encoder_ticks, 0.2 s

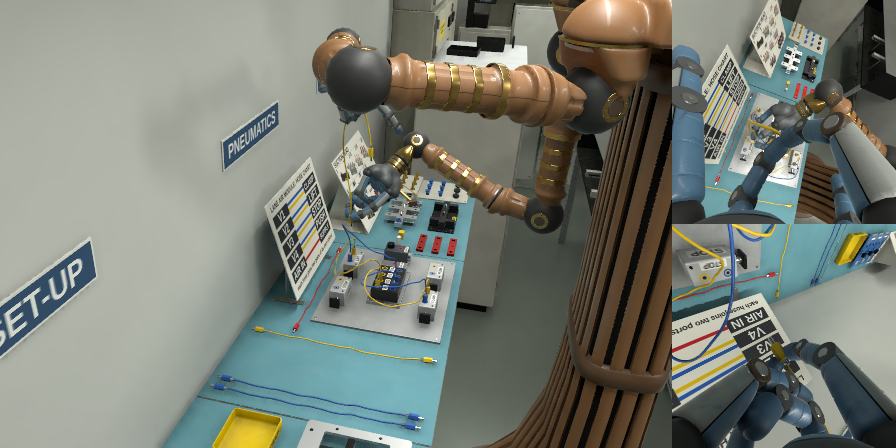R joints 19 -5 -6 120 45 -85 -50, 615 -159 295, 52 60 -60, 45 40 79, 0, tips 0 29 136, 14 0 180, 0 -24 91, -13 -1 179. L joints 35 97 -91 113 -71 42 -42, 597 -133 611, -1 -71 -70, -40 -64 65, 0, tips 0 7 164, 128 0 172, 0 -7 163, -116 0 177. Torso joints 656. Base. Camera 252 1447 1071, 22 -87 -44, -97 -26 2
2264,1988,1984,3410,2557,1081,1480,0,0,29,136,14,0,180,0,-24,91,-13,-1,179,2446,3153,1008,3337,1241,2527,1571,0,0,7,164,128,0,172,0,-7,163,-116,0,177,656,0,0,2048

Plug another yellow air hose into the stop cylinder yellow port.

2283,2004,2011,3340,2592,1083,1400,0,0,37,119,-4,-1,169,0,-22,103,4,0,169,2386,3150,969,3294,1206,2514,1590,0,0,-14,143,129,0,171,0,24,132,-116,0,177,656,0,0,2048
